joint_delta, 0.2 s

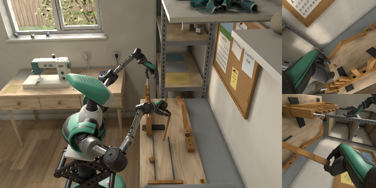R joints 119 51 -78 116 76 -50 -32, 561 -44 291, 85 -1 -53, 1 100 0, 8, tips 15 30 124, 16 60 126, 6 45 63, -10 43 56, -22 41 51. L joints 116 79 -59 100 88 -99 19, 472 410 308, -1 0 -100, -100 1 1, 16, tips 15 -25 125, 16 -69 125, 6 -43 74, -10 -40 66, -21 -39 60. Torso joints 170. Base. Camera 420 -1266 1185, -2 85 -52, 100 0 -3

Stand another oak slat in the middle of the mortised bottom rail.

R524410476485418489596492t501510497i502489497m500499500r500500500l500500500 L500500500499500500500501t500501500i500500500m499500500r500500500l500499499 B500500500
